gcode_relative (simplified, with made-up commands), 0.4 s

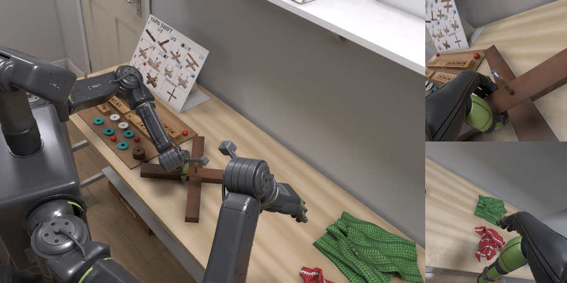R 459 -316 366, 0 0 -100, 100 0 0, 96, tips 15 -12 123, 21 106 124, 4 106 125, -13 107 122, -28 104 102. L 481 159 20, 14 -1 -99, -50 -86 -6, 40, tips 15 -18 124, 21 -73 125, 4 -73 125, -12 -73 122, -28 -72 109. Base. Camera 74 -659 1023, 39 63 -67, 89 -45 9

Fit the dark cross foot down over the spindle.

T1 G91 G1 X-0.3 Y0.0 Z0.1
T2 G91 G1 X0.1 Y0.1 Z-0.7 A0.1 B0.2 C0.1 S40.9
T2 M100 (thumb) -1.5 41.5 13.1
T2 M100 (index) 0.2 -22.8 5.4
T2 M100 (middle) -0.6 -13.5 2.8
T2 M100 (ring) 0.3 -6.9 1.4
T2 M100 (little) -0.1 -6.1 0.4
